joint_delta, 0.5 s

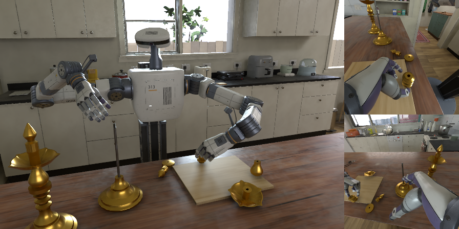R joints -32 86 62 127 100 -63 61, 440 -287 269, 10 63 -77, 99 -16 0, 96, tips 15 -12 123, 21 106 124, 4 106 125, -13 107 122, -28 104 102. L joints 72 35 -73 78 124 -83 -28, 495 89 57, -60 -12 -79, -19 98 0, 34, tips 15 -13 124, 15 -80 125, 7 -44 74, -10 -40 66, -22 -39 59. Torso joints 667. Base. Camera 1337 -302 505, -92 28 -29, 29 96 -2

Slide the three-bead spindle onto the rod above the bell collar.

Rt500500500 L473514497535487527502499t500499500i500501500m499500500r500500501l501500500
